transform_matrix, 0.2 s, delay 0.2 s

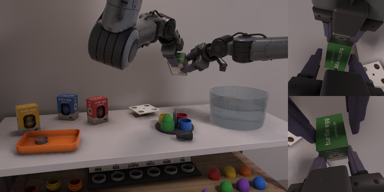R 521 -7 221, 84 35 -41, 53 -37 76, 48. L 507 42 257, 67 -47 -58, -47 33 -82, 64. Base. Camera -522 402 371, 95 -21 -25, -21 -98 0
right matrix: -0.111 0.528 0.842 0.521 0.862 -0.370 0.346 -0.007 0.494 0.764 -0.414 0.221; gripper: 0.048
left matrix: -0.578 -0.473 0.666 0.507 -0.816 0.333 -0.472 0.042 0.001 -0.816 -0.578 0.257; gripper: 0.064
base: 0.000 0.000 0.000

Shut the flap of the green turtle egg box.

right gripper: 0.044
left matrix: -0.578 -0.466 0.670 0.510 -0.816 0.332 -0.473 0.040 -0.002 -0.820 -0.572 0.255; gripper: 0.058
